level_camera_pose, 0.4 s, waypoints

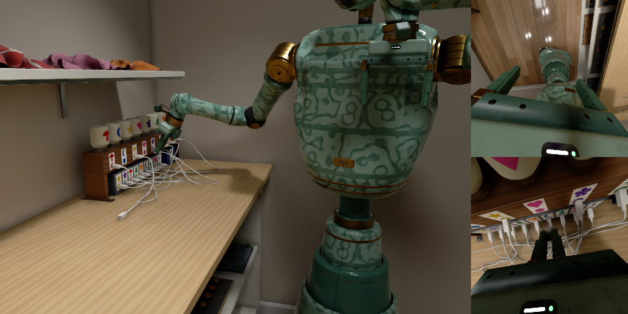R -300 289 1389, -49 86 13, 25 0 97, 11. L 338 54 782, 0 100 0, -83 0 56, 110. Base. Camera 412, 0 22 97, 100 0 0
R425572597451586513525500597011 L584513446500600500417500556110 B500500500

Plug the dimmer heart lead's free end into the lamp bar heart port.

R421573596450586512524500597000 L585513446
